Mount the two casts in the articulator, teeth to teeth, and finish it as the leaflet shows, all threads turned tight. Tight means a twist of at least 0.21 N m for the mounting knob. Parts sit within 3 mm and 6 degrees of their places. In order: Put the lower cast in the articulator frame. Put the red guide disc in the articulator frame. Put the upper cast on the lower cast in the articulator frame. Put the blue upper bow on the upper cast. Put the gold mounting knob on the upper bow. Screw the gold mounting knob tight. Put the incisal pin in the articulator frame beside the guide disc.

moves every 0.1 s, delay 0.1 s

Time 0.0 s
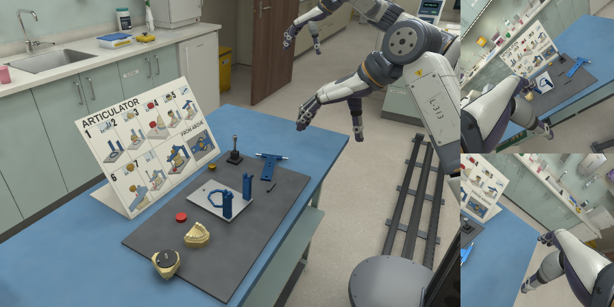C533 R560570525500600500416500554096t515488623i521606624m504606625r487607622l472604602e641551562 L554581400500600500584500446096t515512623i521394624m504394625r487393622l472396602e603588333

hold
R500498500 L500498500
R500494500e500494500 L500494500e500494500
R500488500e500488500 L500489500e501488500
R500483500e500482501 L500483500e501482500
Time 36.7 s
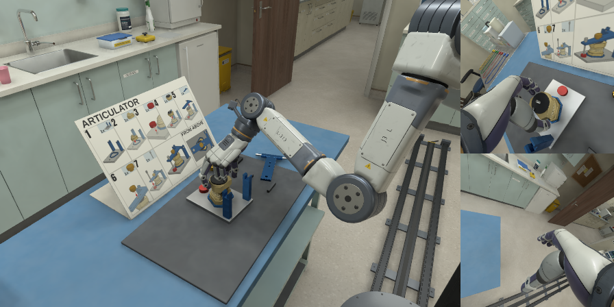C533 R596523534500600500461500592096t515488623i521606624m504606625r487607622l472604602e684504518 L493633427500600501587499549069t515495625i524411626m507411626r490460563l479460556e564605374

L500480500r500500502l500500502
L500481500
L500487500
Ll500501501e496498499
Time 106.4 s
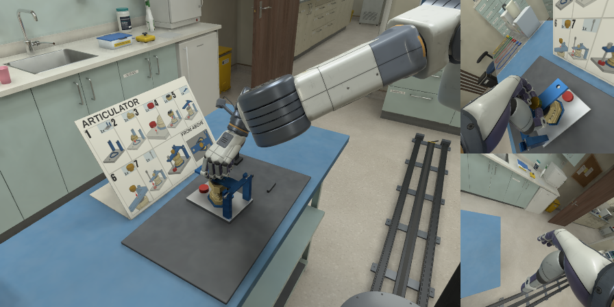C533 R596523534500600500461500592096t515488623i521606624m504606625r487607622l472604602e684504518 L492632426500600500580500560011t518472605i518435607m506457571r490460564l479461557e518551366

L498499501501559500500m500500497l500500498
L498499502501558500500m500500497r500500497l500500498e496433512
L498499502501557500500i502511495m500500497l500500498
L498499501501553500500
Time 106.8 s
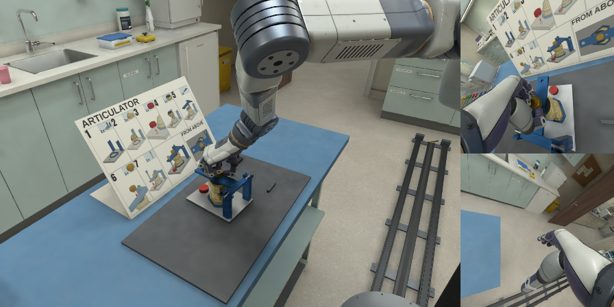C533 R597523534500600500461500592096t515488623i521606624m504606625r487607622l472604602e684504518 L491632426500600500598500480011t518471606i518435607m506457568r490460561l479460554e514522367

L498499500500550500500m500500497r500499497l500499498
L499499500500538499500
L499499500500523499500
L499500500500512500500m500499499r500499499l500499499
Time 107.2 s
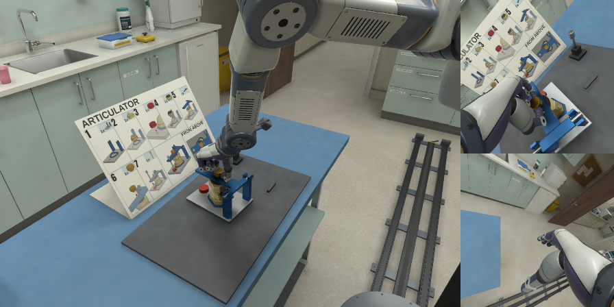C533 R596523534500600500461500592096t515488623i521606624m504606625r487607622l472604602e684504518 L491632427500600500562500422011t518471606i518435607m506456564r490459557l478459552e515513367

L499500501501508500500
L499499501501508500500
L499499501501508500500m500499499r499499499
L499500501500508500500
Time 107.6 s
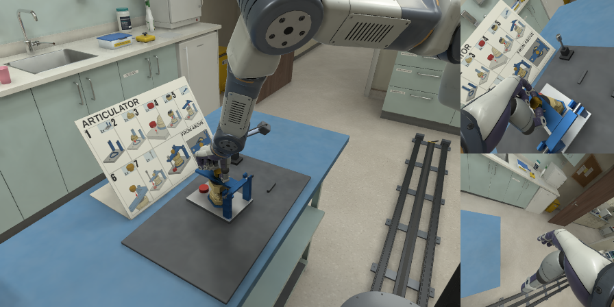C533 R596523534500600500461500592096t515488623i521606624m504606625r487607622l472604602e684504518 L491632427500600500550500413011t518471606i518435607m506456563r490458557l478458551e516515363

L500499501500507500500
L500499500500507500500
L500499500500508500500
L499499500500508500500
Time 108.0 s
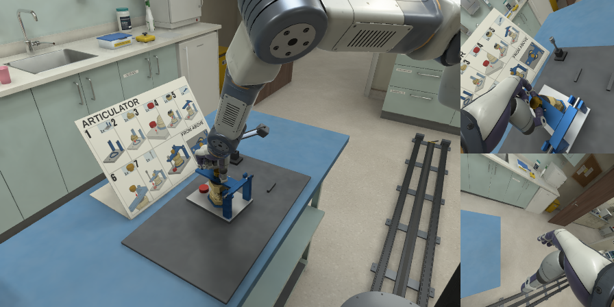C533 R596523534500600500461500592096t515488623i521606624m504606625r487607622l472604602e684504518 L491632427500600500540500408011t518471606i518435607m506455562r489458556l478458551e517518360

L499500500500508500500
L500500500500508500500
L500499501500508500500
L500500501500510500500
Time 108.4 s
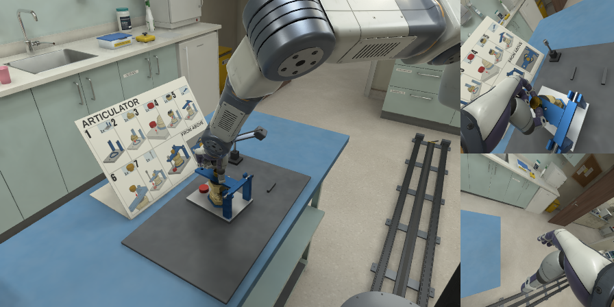C533 R596523534500600500461500592096t515488623i521606624m504606625r487607622l472604602e684504518 L491632427500600500529499404011t518471606i518435607m506455562r489458556l478458551e519522355

L500500501500518500500
L501499501500527500500
L501499502501531500500
L500500502501537500500
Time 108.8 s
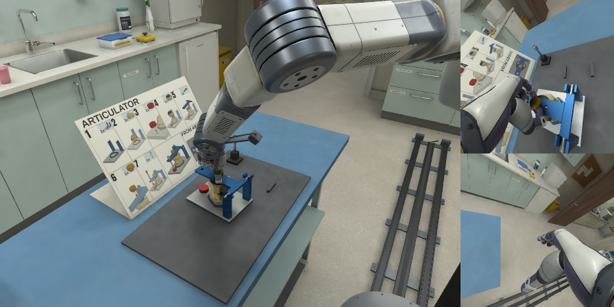C533 R596523534500600500461500592096t515488623i521606624m504606625r487607622l472604602e684504518 L491632427500600499504499400011t518471606i518435607m506455562r489458556l478458551e519526354

L500500502500547500500
L501499501500555500500
L501500501500558500500
L501500501499558500500
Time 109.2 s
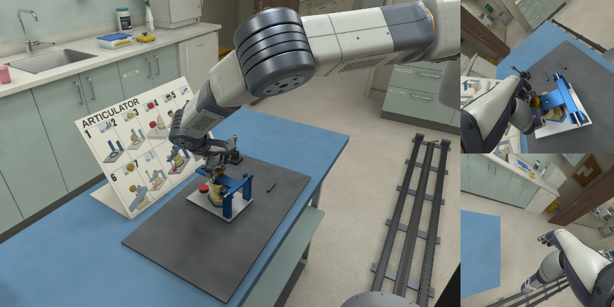C533 R596523534500600500461500592096t515488623i521606624m504606625r487607622l472604602e684504518 L491632427500600500443500418011t518471606i518435607m506455562r489458556l478458551e515531364

L502500501499558500500e490513544
L502500500499559500500
L502499500499558501500
L502500499499556501500
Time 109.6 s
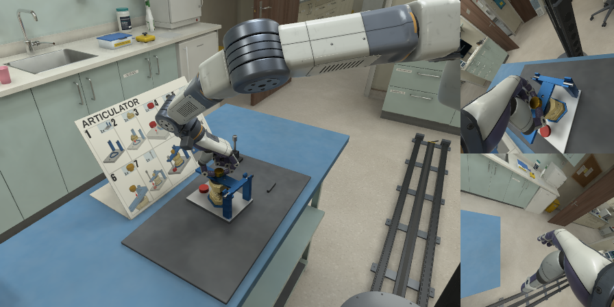C533 R596523534500600500461500592096t515488623i521606624m504606625r487607622l472604602e684504518 L492632428500600501401500488011t518471606i518435607m506455562r489458556l478458551e511537381

L502500499499551500500
L501499499499540500500
L501499499499521501500
hold
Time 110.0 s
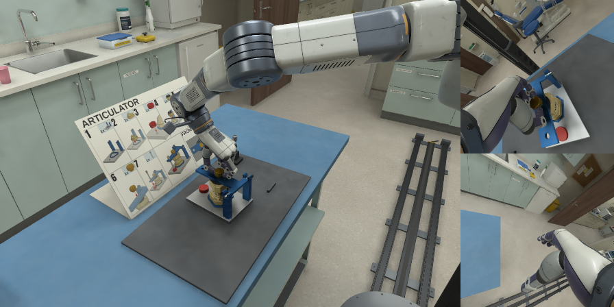C533 R596523534500600500461500592096t515488623i521606624m504606625r487607622l472604602e684504518 L492632427501600501417500556011t518471606i518435607m506455562r489458556l478458551e510539390

hold
L500500500
hold
hold
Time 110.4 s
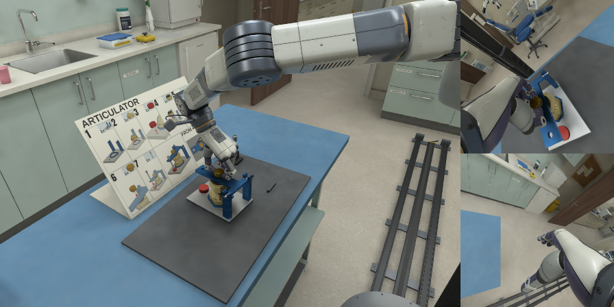C533 R596523534500600500461500592096t515488623i521606624m504606625r487607622l472604602e684504518 L492632427500600500421500561011t518471606i518435607m506455562r489458556l478458551e510539390

L500499500500499500500t500494497i501507497
L500499500500497500500t500499500i500501500
L500499500500489500500t500502500i500498500
L500499500500478500500t500504500i500496500e500497495
L500500500500463500500t500505501i500496499
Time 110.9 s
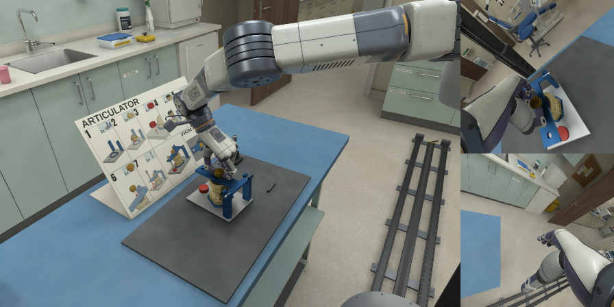C533 R596523534500600500461500592096t515488623i521606624m504606625r487607622l472604602e684504518 L492632427500600500416500555013t518472607i517433608m506455562r489458556l478458551e510539390

L499500501500451500500t500504501
L499500500501444500500t499502500m500501503r500501502l500501502
L498500499501443500500m500502507r500501504
L498500499501442500500m500501508r501503505l501502506
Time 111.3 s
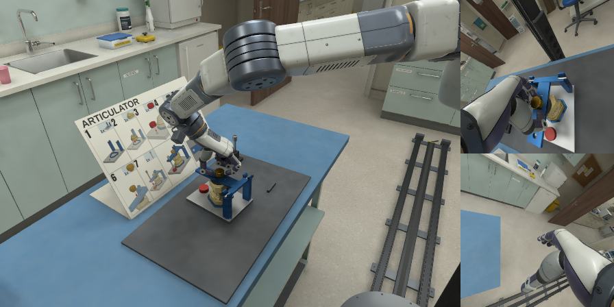C533 R596523534500600500461500592096t515488623i521606624m504606625r487607622l472604602e684504518 L492632428500600499400500493020t518477607i517430607m506455563r489458556l478458551e511537382

L499500499500442500500m500501507r500501506l501501503
L499499499500442500500m500500505l501502504
L499499499501443501500r500499503l501501503
L499499499501443501500m500500502r500500502e514483463
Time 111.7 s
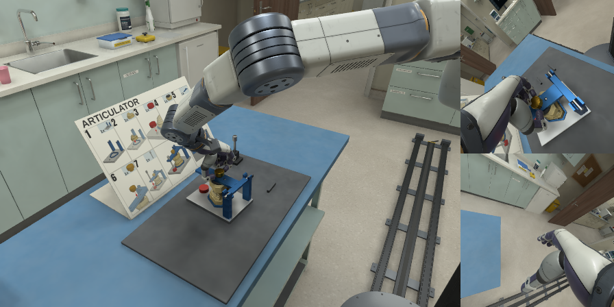C533 R596523534500600500461500592096t515488623i521606624m504606625r487607622l472604602e684504518 L491632428500600499438499422019t517477607i517429607m506457572r490460563l478460556e514532366

L500500498501446500500r500500502l500500502
L500499499501463500500r500500502
L501499499500481501500l500500501
L500500501500491501500
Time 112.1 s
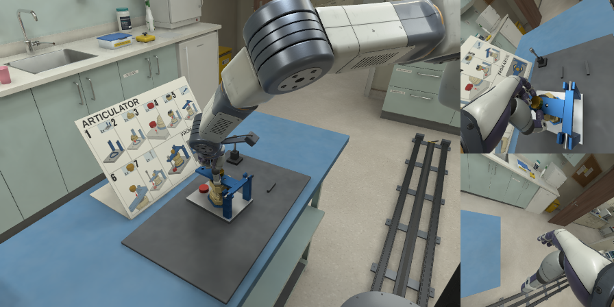C533 R597522534500600500461500592096t515488623i521606624m504606625r487607622l472604602e684504518 L491632427501600500505499400019t517477607i517429607m506457574r490460565l479461559e519526355

L500500501500493500500
L500500500500493500500
L500500499500493500500
L500500500500494500500
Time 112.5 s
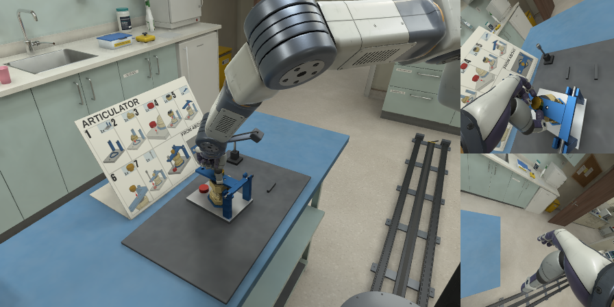C533 R596523534500600500461500592096t515488623i521606624m504606625r487607622l472604602e684504518 L491632427500600499517499402019t517477607i517429607m506457574r490460566l479461559e519524354

L501500500500494500500
L500500500500493501500
L499500499500493501500
L500500500500494500500
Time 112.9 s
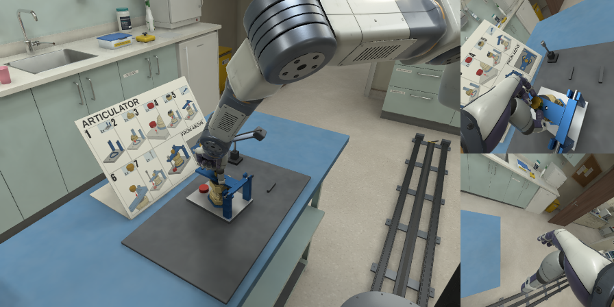C533 R596523534500600500461500592096t515488623i521606624m504606625r487607622l472604602e684504518 L491632427500600500527500404019t517477607i517429607m506457574r490460566l479461559e519522355

L500500500500493500500
L499500499500493500500
L500500500500493500500e496490511
L501499501501494500500e496489512
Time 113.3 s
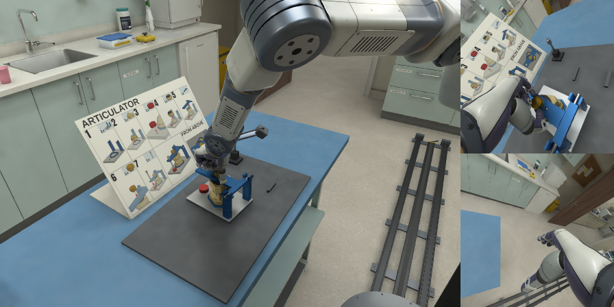C533 R596523534500600500461500592096t515488623i521606624m504606625r487607622l472604602e684504518 L491632427500600500536500407019t517477607i517429607m506457574r490460566l479461559e518519359

L501500500500494500500
L500501500500492500500
L500501500500484500500
L500500499500477500500
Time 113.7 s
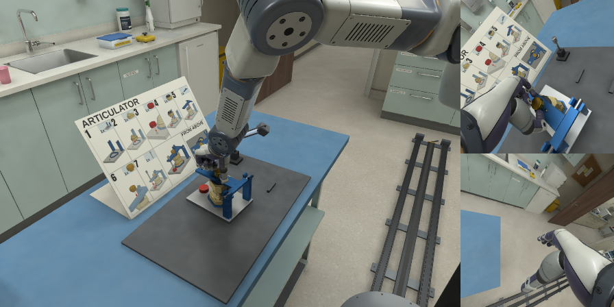C533 R596523534500600500461500592096t515488623i521606624m504606625r487607622l472604602e684504518 L491632427500600500546500411019t517477607i517429607m506457574r490460566l479461559e516515364

L501500499499473500500
L500500499500471500500
L500501499500461500500
L500501499500450500500
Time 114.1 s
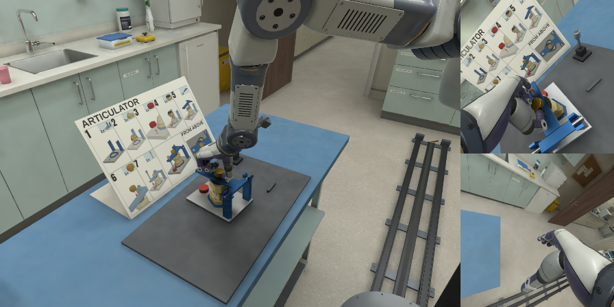C533 R596523534500600500461500592096t515488623i521606624m504606625r487607622l472604602e684504518 L491632427500600500575500433019t517477607i517429607m506457574r490460566l479461559e514511372

L502501498499445500500
L502500498500444500500
L501500497500447499500
L501501498500448499500
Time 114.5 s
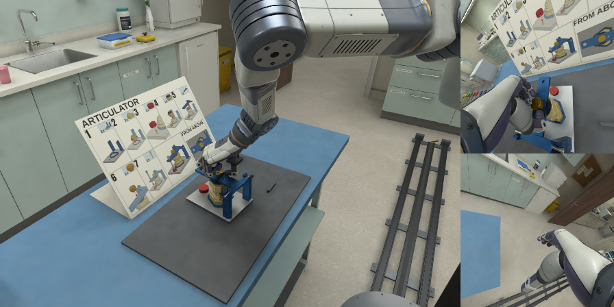C533 R596523534500600500461500592096t515488623i521606624m504606625r487607622l472604602e684504518 L491632427499600501600501503019t517477607i517429607m506457574r490460566l479461559e514527367

L502501500500448499500e521589501
L502501503500445500500
L501501504499450500500
L501501504499460500500i499500500
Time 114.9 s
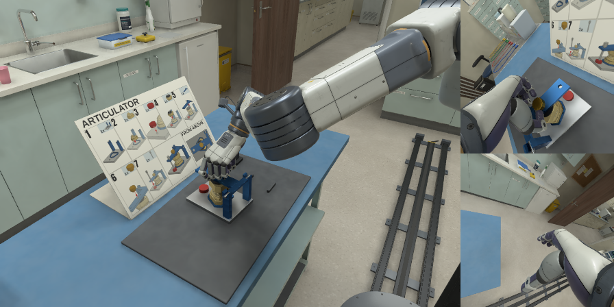C533 R596522534500600500461500592096t515488623i521606624m504606625r487607622l472604602e684504518 L492632425500600501570499572019t517477607i517429607m506457574r490460566l479461559e522561365

L501501502500473500500e505520519
L500500501500484501500
L499500500500492501500e498500506
L500500500500496500500
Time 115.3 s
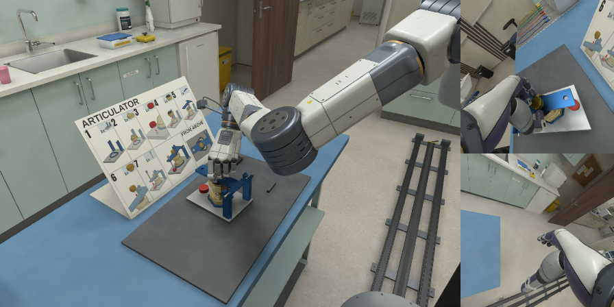C533 R596523534500600500461500592096t515488623i521606624m504606625r487607622l472604602e684504518 L493632426500600500533500594019t517477607i517429607m506457574r490460566l479461559e525572373

hold
L500500501500500500500
hold
hold
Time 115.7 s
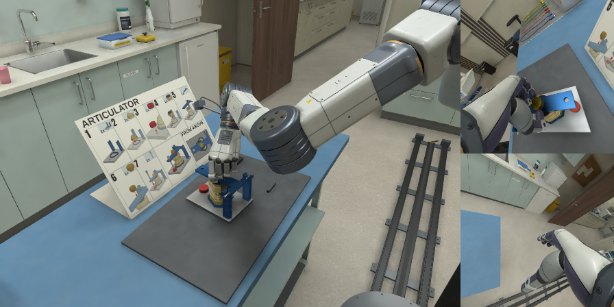C533 R596523534500600500461500592096t515488623i521606624m504606625r487607622l472604602e684504518 L492632426500600500530500595019t517477607i517429607m506457574r490460566l479461559e524572373

hold
Lt501495500i501504501
L499500501
Li501505501
L500501501t500502500i500505500
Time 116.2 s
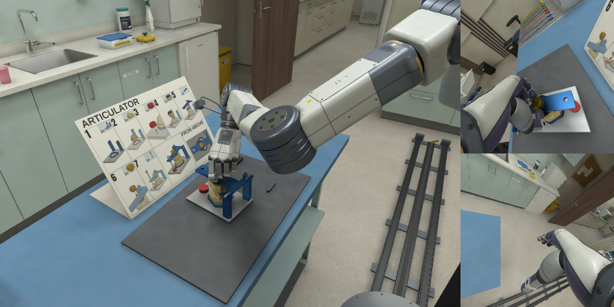C533 R596523534500600500461500592096t515488623i521606624m504606625r487607622l472604602e684504518 L492632427500600500530500595015t517475607i517432608m506457574r490460566l479461559e524572374

Li500501499
Lt500494497i501508496m500500499r500500499l500500499
Lt501483493i503515491m500500497r500500497l501500497
Lt502477490i504520488
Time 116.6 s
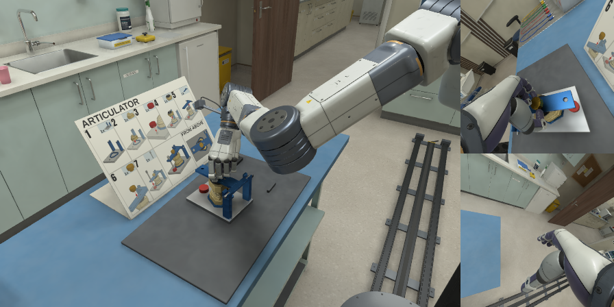C533 R596523534500600500461500592096t515488623i521606624m504606625r487607622l472604602e684504518 L492632427500600500530500595014t517475607i518435607m506457574r490460566l479461559e524572374

Lm500500497r500500497
Lt503479491i504521489m500500497r500500497l501500497
L499499500500502500500m500500497
L499499500500510500500t503479490m500500497r500500497
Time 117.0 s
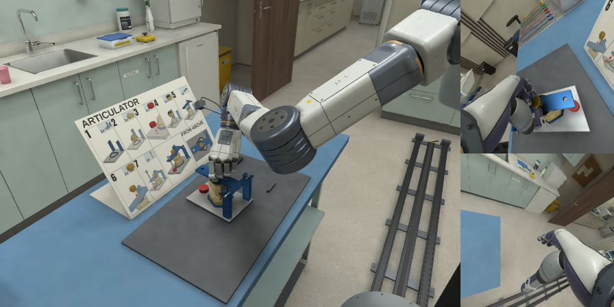C533 R596523534500600500461500592096t515488623i521606624m504606625r487607622l472604602e684504518 L493632427500600500530500595010t517472606i518436607m506457570r490460562l479461556e524572374

L499500499500519500500i504521488m500500497r500500497l500500498
L498500499500530500500
L498500499500537500500m500500497r500499497l500499498e490465479
L498500499500540500500
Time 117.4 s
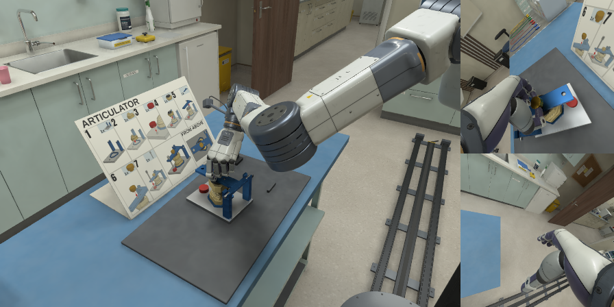C533 R596523534500600500461500592096t515488623i521606624m504606625r487607622l472604602e684504518 L492632427500600500554500584010t517472606i518436607m506457566r490460559l479461553e523567369

L498500498500541500500
L498499499500541500500m500499498r500499499l500499499
L498499500500541500500
L499500501500541500500
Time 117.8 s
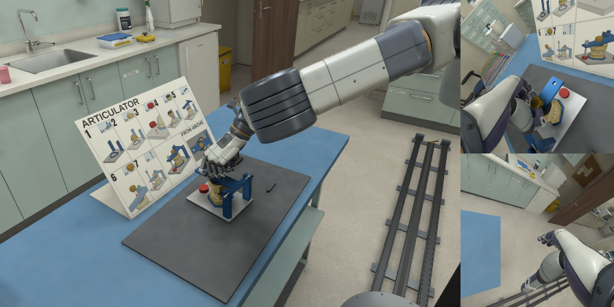C533 R596523534500600500461500592096t515488623i521606624m504606625r487607622l472604602e684504518 L492632426500600500591500541010t517472606i518436607m506457564r490459557l479460552e518547362

L499500501500541500500m500499500r499499499l500499499
L499499502500541500500
L499499501500539499500
L500499501500535499500
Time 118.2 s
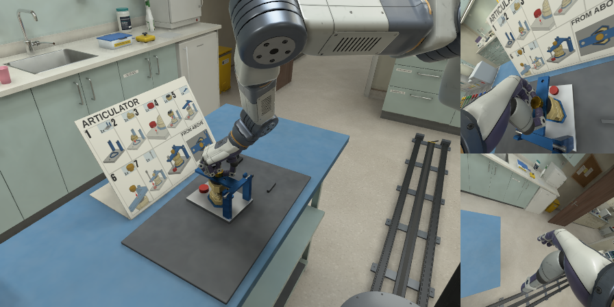C533 R596523534500600500461500592096t515488623i521606624m504606625r487607622l472604602e684504518 L491632426499600500598501482011t517471606i518436607m506455563r490458556l478458551e513519371

L499499500500531500500
L499499500501528500500
L500500501501528500500
L500499501500527500500
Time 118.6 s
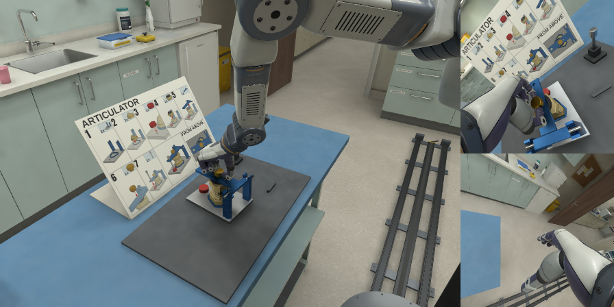C533 R596523534500600500461500592096t515488623i521606624m504606625r487607622l472604602e684504518 L491632427500600500579500439011t518471606i518436607m506455563r490458556l478458551e514512372

L500499501500526500500
L500500500500520500500
L501500500500513500500
L501499500501509500500
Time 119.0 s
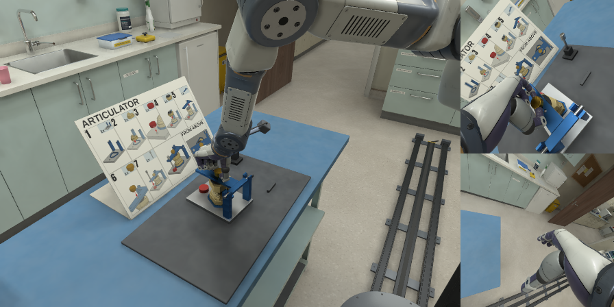C533 R596523534500600500461500592096t515488623i521606624m504606625r487607622l472604602e684504518 L491632427500600500553500415011t518471607i518436607m506455563r490458556l478458551e515513366

L501499501501508500500
L500499501500508500500
L500499500500508500500
L500499500500508500500
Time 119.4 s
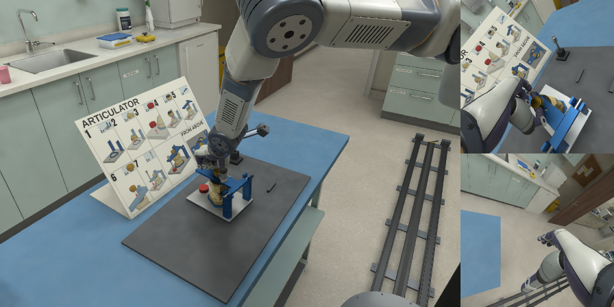C533 R596523534500600500461500592096t515488623i521606624m504606625r487607622l472604602e684504518 L491632427500600500542500409011t518471606i518436608m506455563r490458556l478458551e517516362

L499499499500506500500
L499498498500505500500
L501499500500505500500e506512485
L502500502500506500500e505515487
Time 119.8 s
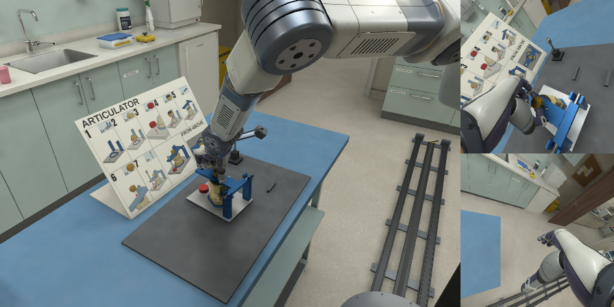C533 R596523534500600500461500592096t515488623i521606624m504606625r487607622l472604602e684504518 L490632426500600500534500406011t519471607i518436608m506455563r490458556l478458551e519520357

L501500501500506500500
L501500501500505500500
L502499501501505500500
L502499501501505500500
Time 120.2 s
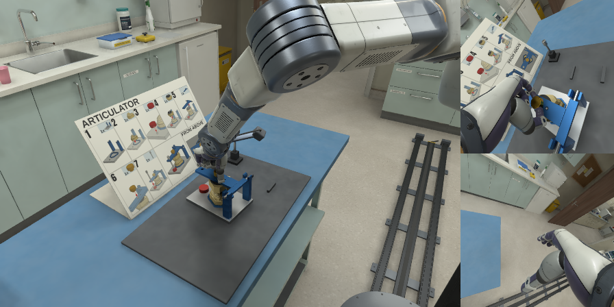C533 R596523534500600500461500592096t515488623i521606624m504606625r487607622l472604602e684504518 L491632427500600499526499404011t519471606i518436607m506455563r490458556l478458551e520525353

L501500501500505500500
L501500500500506500500
L501499500500507500500
L501500500500514500500
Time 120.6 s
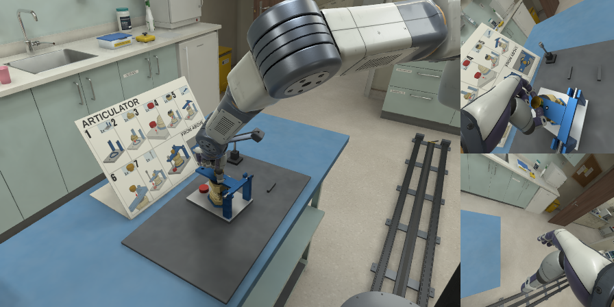C533 R596523534500600500461500592096t515488623i521606624m504606625r487607622l472604602e684504518 L491632427500600500519500402011t519471606i518436608m506455563r490458556l478458551e521527352

L501500500500522500500t500479489i505522487r500499500
L502499500500527500500
L502499500500528500500
L501499500501522500500
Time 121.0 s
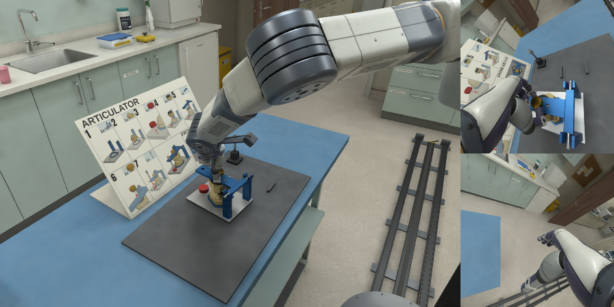C533 R596523534500600500461500592096t515488623i521606624m504606625r487607622l472604602e684504518 L491632427500600500492500400011t519471606i518436608m506455563r490457556l478458550e520530353

L501499500501515500500
L501499500500510500500
L501499499499509500500
L501499499500499500500
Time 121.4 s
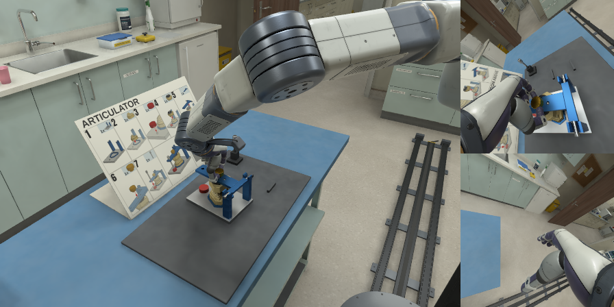C533 R596523534500600500461500592096t515488623i521606624m504606625r487607622l472604602e684504518 L491632428500600500468500405011t520471606i518436608m506455563r490457556l478458550e518531357

hold
hold
Lt498480489i505522486
hold
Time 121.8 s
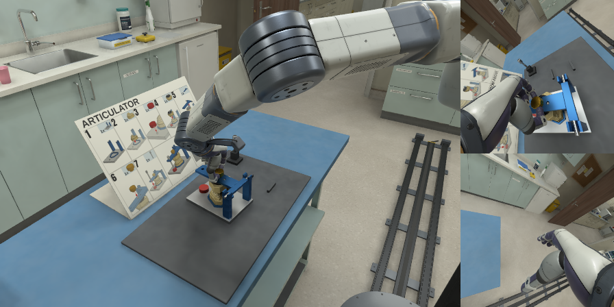C533 R596523534500600500461500592096t515488623i521606624m504606625r487607622l472604602e684504518 L491632427500600500469501405011t520471607i518436608m506455563r490457556l478458550e518531357

L501499500500501500500
L501499500500509501500
L502499500500518501500
L502499500500520500500
L502500500500516500500
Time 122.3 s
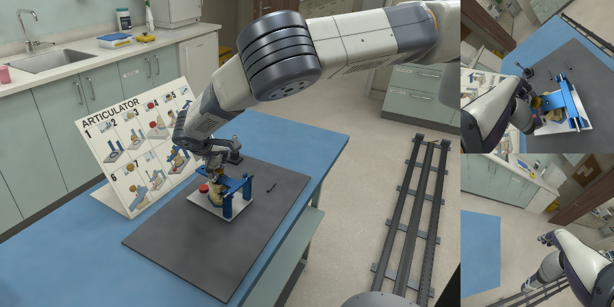C533 R596523534500600500461500592096t515488623i521606624m504606625r487607622l472604602e684504518 L491632428500600501458500409011t519471606i518436608m506455563r490457556l478458550e517531360

L501500500500510500500
hold
hold
hold
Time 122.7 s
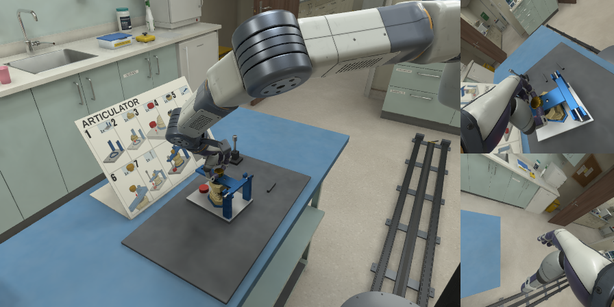C533 R596523534500600500461500592096t515488623i521606624m504606625r487607622l472604602e684504518 L491632428500600501445501417011t520471606i518436608m506455563r490457556l478458550e515531363

L501499499499496500500
L500499498499493501500
L500500498500494501500t496480489
L500500498500497500500
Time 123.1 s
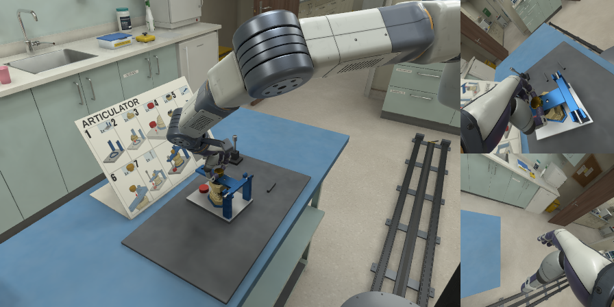C533 R596523534500600500461500592096t515488623i521606624m504606625r487607622l472604602e684504518 L491632428500600500449500414010t520471607i518436608m506455563r490457556l478458550e516531362

hold
hold
L500499499t499485493i504518490
Lt499495498i501507497
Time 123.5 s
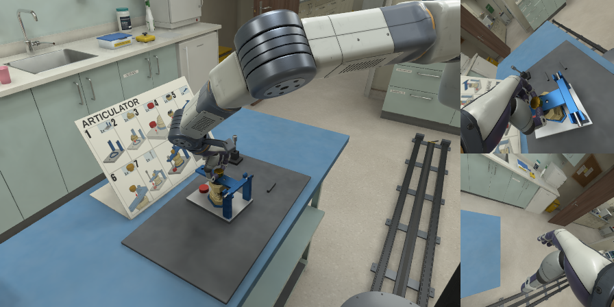C533 R596523534500600500461500592096t515488623i521606624m504606625r487607622l472604602e684504518 L491632427500600500452500412010t518471607i518436608m506455563r490457556l478458550e516531361

Lt500501500i500499500
L500499499t500503500i500497500
Lt499505500i500496500
Lt498508500i499493499m500501505r500501502l500501503
